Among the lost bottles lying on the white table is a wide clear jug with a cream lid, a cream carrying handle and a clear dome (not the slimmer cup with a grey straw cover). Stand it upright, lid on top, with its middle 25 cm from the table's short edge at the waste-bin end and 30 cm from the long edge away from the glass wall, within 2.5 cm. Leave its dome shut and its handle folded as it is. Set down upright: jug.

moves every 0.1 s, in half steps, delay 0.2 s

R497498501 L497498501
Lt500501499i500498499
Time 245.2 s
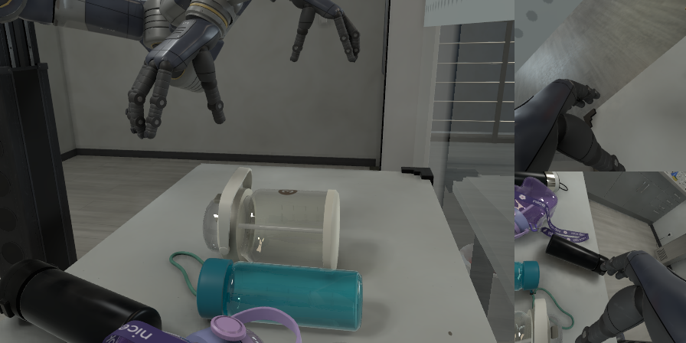C517 R474527401500600500427500432096t515488623i521606624m504606625r487607622l472604602e454493485 L533510483500600500406500533096t515512623i521394624m504394625r487393622l472396602e461517506

Lt500508497i500491496m500495498r500498499
Lt499515492i500484491m500490494r500492495l499495497
Lt501520487i500479485m500482487r500485490l499489492
Lt501517487i500484488m500482486r500483488l498483485
Lt500510491i500490490l499487488
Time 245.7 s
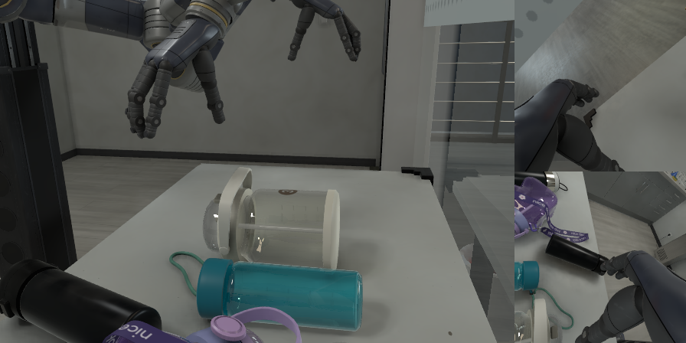C517 R474527401500600500427500432096t515488623i521606624m504606625r487607622l472604602e454493485 L533510483500600500406500533096t515520620i521388622m504389623r487390620l472394602e461517506

Lm500493495r500492494
Lt499501498i500498497r500494495l499496495
Lt500500499l499497496
R496500494 L493502490499506497500
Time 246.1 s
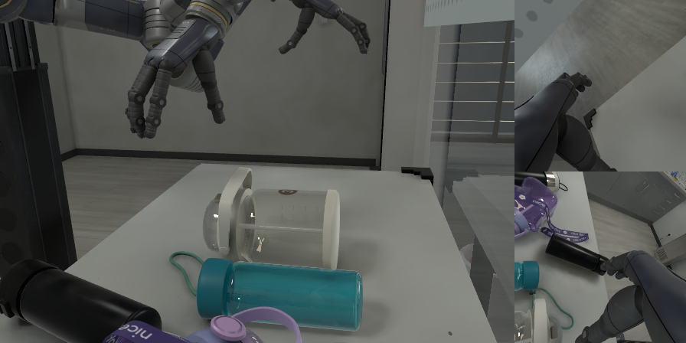C517 R474527401500600500427500432096t515488623i521606624m504606625r487607622l472604602e454493485 L533510483500600500406500533096t515536607i521371608m504371609r487373608l470378588e461517506

R490500482 L487506474497518492500
R482500463 L482510459490528482500
R475498444 L475512449484532473500
R469498429e523492455 L471516443480534467500
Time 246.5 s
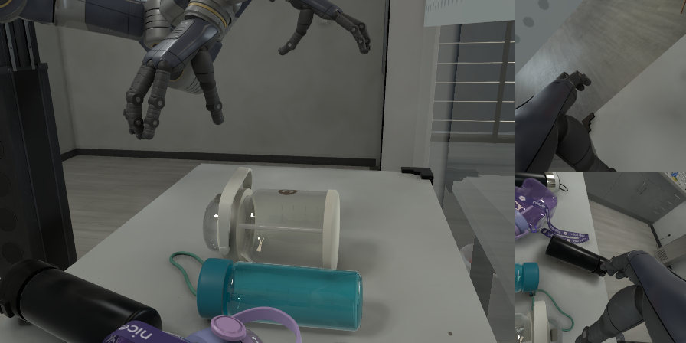C517 R474527399500600500427500432096t515488623i521606624m504606625r487607622l472604602e455494484 L532511480503600499408503539096t515536606i521371607m504370608r487369604l470377586e459518506

R463498417 L468518439480536462500
R459498413 L465522431483540466500
R459500411e522496429 L464530420489546471500
R463500413e518490431 L463536408498548481500
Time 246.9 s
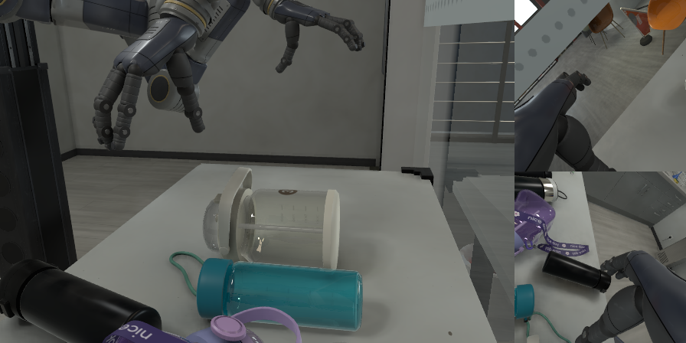C517 R467527383500600500427500432096t515488623i521606624m504606625r487607622l472604602e460493474 L527514467525595482426530560096t515536606i521371607m504369608r487369604l470377586e449531510

R466498421 L464540402508550493500
R471498434 L466544401514552498500
R477498450 L467550404515552500500
R485498471 L469558409508552497500
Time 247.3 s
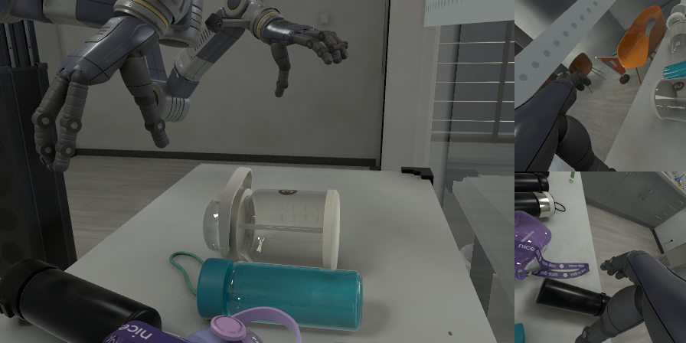C517 R459527364500600501427501432096t515488623i521606624m504606625r487607622l472604602e464491458 L520522446529591470457540581096t515536606i521371607m504369608r487369604l470377586e445535512

R493498490 L470564416500552491500e513478482
R497496501 L473570428493548486500
L479574440486544478500
L486572458485532480500
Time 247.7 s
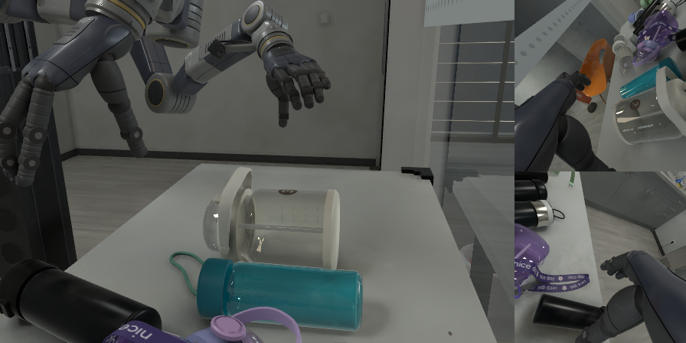C517 R456527356500600501427501432096t515488623i521606624m504606625r487607622l472604602e464491451 L513535425520592467494535594096t515536606i521371607m504369608r487369604l470377586e449530508

L492560474492516490500
L498538486
L497514497
hold
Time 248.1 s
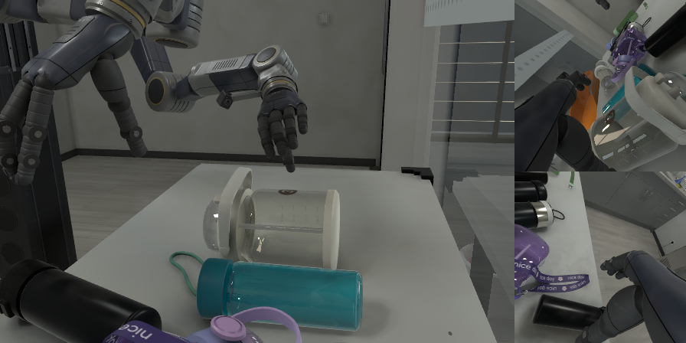C517 R456527356500600500427500432096t515488623i521606624m504606625r487607622l472604602e464491451 L510550414521587455521541589096t515536606i521371607m504369608r487369604l470377586e449529508

L498498504
hold
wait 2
R497498503 L498496504
hold
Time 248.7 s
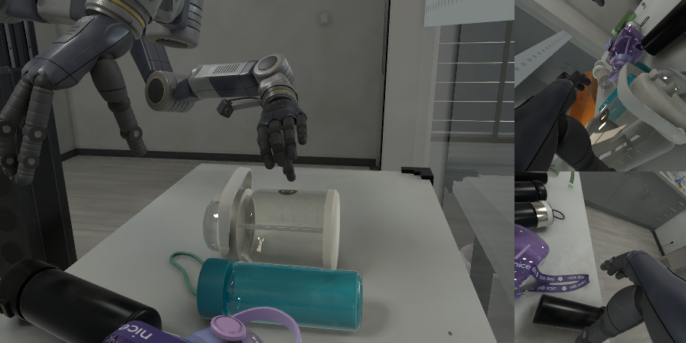C517 R456527356500600500427500432096t515488623i521606624m504606625r487607622l472604602e464491451 L510552413521586454521541589096t515536606i521371607m504369608r487369604l470377586e449529508

R498496504
L498498504
R498498504
L499502502t500496504i500505504m500506504r500505505l501502503
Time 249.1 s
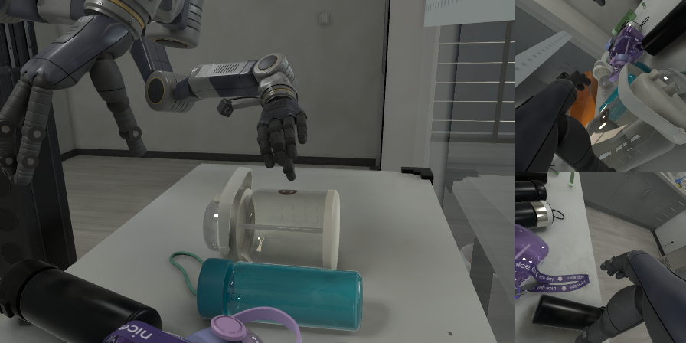C517 R456527356500600500427500432096t515488623i521606624m504606625r487607622l472604602e464491451 L510552413521586455521541589096t515536606i521371607m504369608r487369604l470377586e449529508

L495518496t500495505m500506505
L493536490498502499500r500505504
L493552481t500499501i500499499m500499500
L497554477t500493504i500503502m500502501
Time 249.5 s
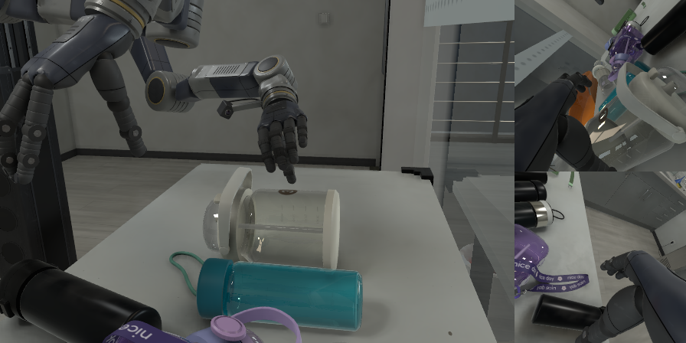C517 R456527356500600500427500432096t515488623i521606624m504606625r487607622l472604602e464491452 L509554412521586454521541589096t515533609i521374610m504374612r487372608l470379588e449529508

L498544479t500499501i500501502m500501501
L498534486t500495502i500502501m500503501
L497520492t500487507i500506503m500505502
L496510498t500502499i500500501m500499500
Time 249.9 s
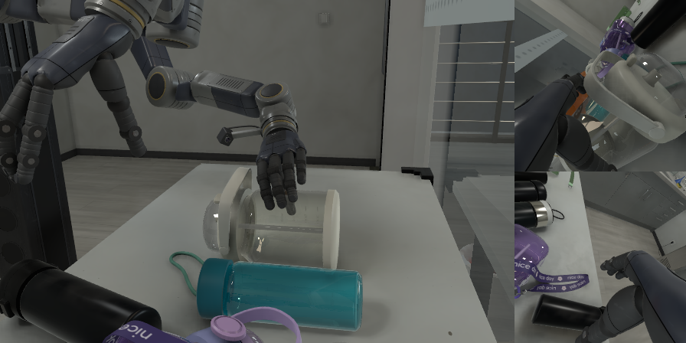C517 R456527356500600500427500432096t515488623i521606624m504606625r487607622l472604602e464491452 L509566407521586454522542588096t515528613i521376612m504376613r487375609l471380589e451526506

L497502501i500498500
L499500502t500509495m500497499
hold
Lt500497502i500506504m500506504r500505504l501504504
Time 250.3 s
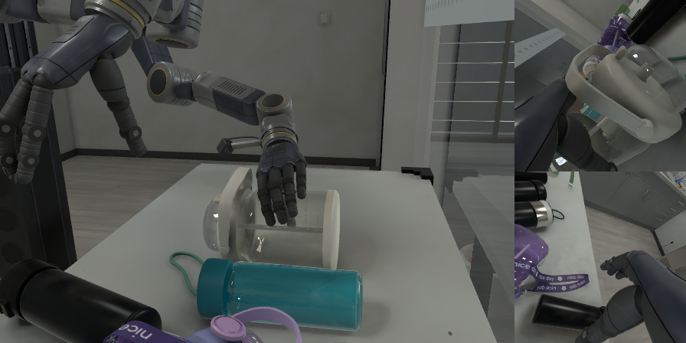C517 R456527356500600500427500432096t515488623i521606624m504606625r487607622l472604602e464491452 L509569406521586454522542588096t515527614i521377613m504376614r487375609l471380589e452525505

Li500506504
Lt500496503i500505504m500505504r500505504l501504504
Lm500505504r500505504l500504504
Lt500498501i500499499m500505503r500505504l500504504
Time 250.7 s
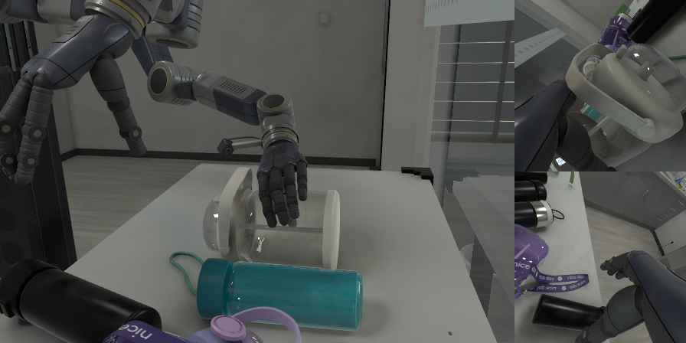C517 R456527356500600500427500432096t515488623i521606624m504606625r487607622l472604602e464491452 L509569406521586454522542588096t515528614i521381616m504380617r487378612l471383592e452524504

Lt500498501m500506503r500506504l500505504
Lt500496502m500501500r500506504l500505504
Lt500496503r500507503l500504503
Lt500496503r500502500l500504503
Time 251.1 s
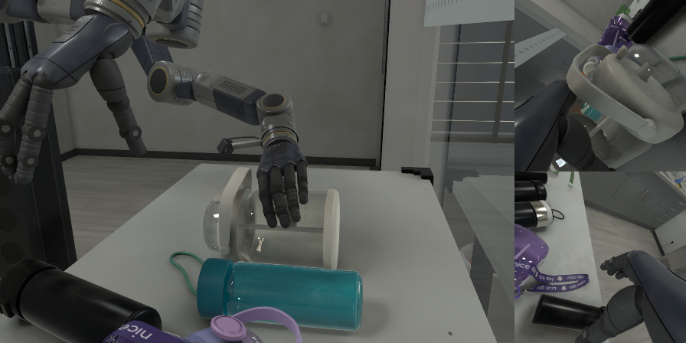C517 R456527356500600500427500432096t515488623i521606624m504606625r487607622l472604602e464491452 L509569406521586454522542588096t515525616i521381616m504384620r488385617l472388597e452524504

Lt500496502r500501500l501507505
hold
Lt500494503
L497498503l500499499
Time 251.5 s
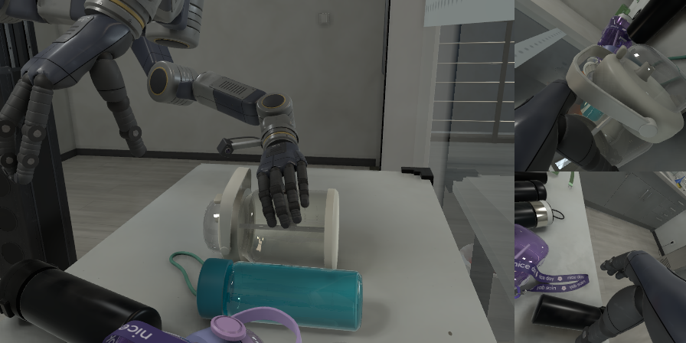C517 R456527356500600500427500432096t515488623i521606624m504606625r487607622l472604602e464491452 L509569406521586454522542588096t515520619i521380615m504385620r487387618l472394601e452524505

hold
Lt500492502i500504502m500503501l500494496
Lt501475504i500512505m500508502r500503501
Lt502459503i500519507m500513503r501505501
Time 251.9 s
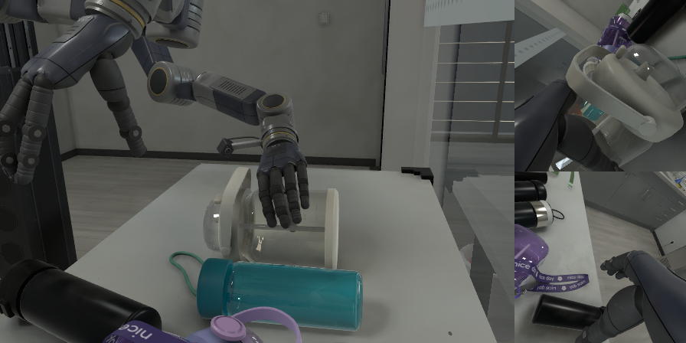C517 R456527356500600500427500432096t515488623i521606624m504606625r487607622l472604602e464491452 L509569406521586454522542588096t514516621i521380615m504385620r487387619l472395602e452524505

Lt502459502i500518506m500514503r501507502l500501500
Lm500514502r501508502
Ll500501501
Ll500498499
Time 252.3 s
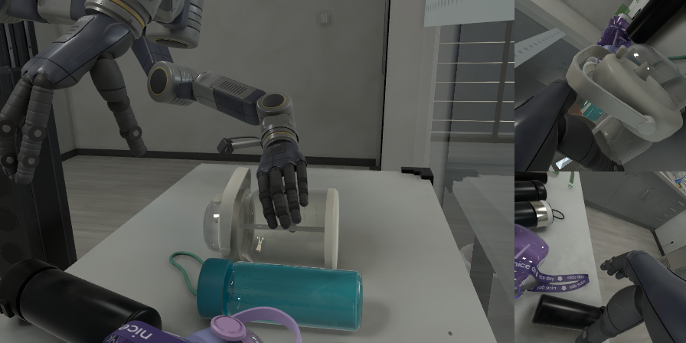C517 R456527356500600500427500432096t515488623i521606624m504606625r487607622l472604602e464491452 L509569406521586454522542588096t514511622i521385617m504386621r487387618l472391599e452524505

Ll500499500
hold
L497496503
L497490503
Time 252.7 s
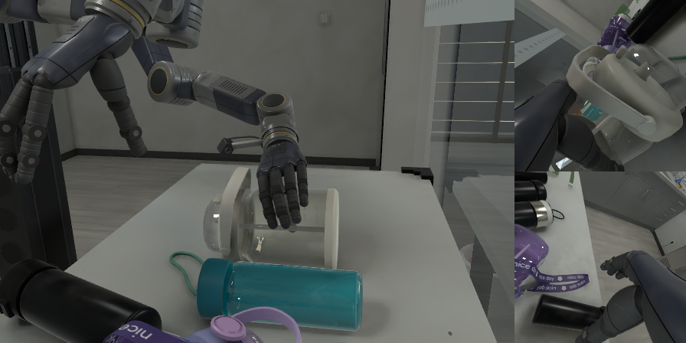C517 R456527356500600500427500432096t515488623i521606624m504606625r487607622l472604602e464491452 L509569406521586454522542588096t514510622i521385617m504386621r487388618l472391599e452524505

L498480505498496504500
L500466513493490515500
L503460523489486528500
L505458533488482536500
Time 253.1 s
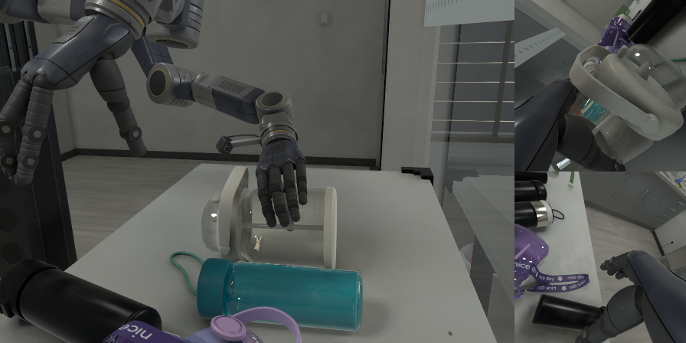C517 R456527356500600500427500432096t515488623i521606624m504606625r487607622l472604602e464491452 L508568406520586454521542588096t516510623i521385617m504386621r487388618l472391599e451526505

L505458542487480538500t499461501m501514502r500508503
L505464551487480538500
L505468557487482538500
L507474562489482539500t499461501r501507502
